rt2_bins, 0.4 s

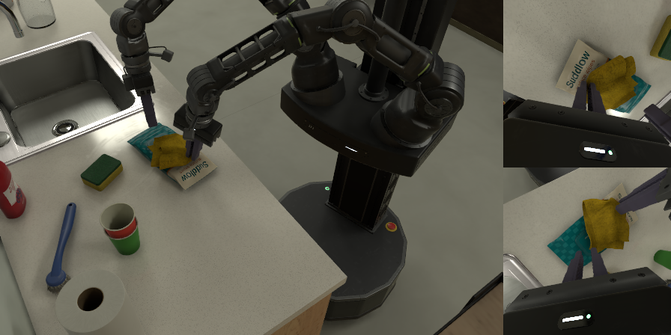R 503 -388 98, 12 23 -97, 46 85 26, 19. L 494 -244 55, 5 -24 -97, 21 -95 24, 6. Camera 1019 411 917, -51 -43 -74, -65 76 0

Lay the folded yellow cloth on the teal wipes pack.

0 130 131 123 129 127 126 199 128 128 128 128 128 127 240
